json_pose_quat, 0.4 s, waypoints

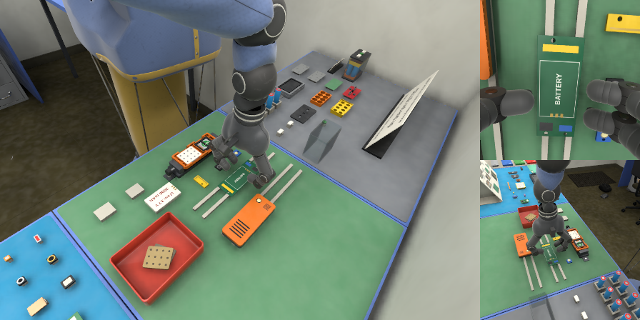R 626 -127 828, -2 -1 -100, -99 -16 2, 47, tips 0 -36 159, 15 34 160, -15 34 160. Camera 908 -417 1325, -47 47 -75, 64 76 8
{"arm": {"position": [0.626, -0.127, 0.828], "rotation": [0.008, 0.763, -0.647, -0.004], "gripper": 0.047, "thumb": [0.000, -0.036, 0.159], "index": [0.015, 0.034, 0.160], "middle": [-0.015, 0.034, 0.160]}}

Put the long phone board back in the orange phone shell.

{"arm": {"position": [0.629, -0.127, 0.820], "rotation": [0.004, 0.763, -0.646, -0.002], "thumb": [0.000, -0.037, 0.159]}}
